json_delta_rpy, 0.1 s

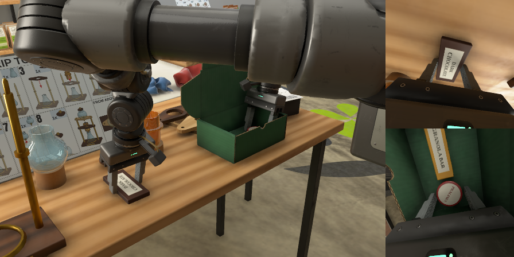R 528 -108 20, 0 26 -97, 100 0 0, 67. L 557 331 17, 26 -1 -97, 5 100 0, 55. Base. Camera -74 674 476, 68 -60 -42, -66 -75 -1

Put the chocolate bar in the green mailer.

{"right": {"position": {"x": 0.0, "y": 0.0, "z": 6.4}}, "left": {"position": {"x": -0.7, "y": -4.1, "z": 7.0}, "rotation": {"roll": 0.1, "pitch": 0.1, "yaw": -1.8}, "grip": 0.45}}
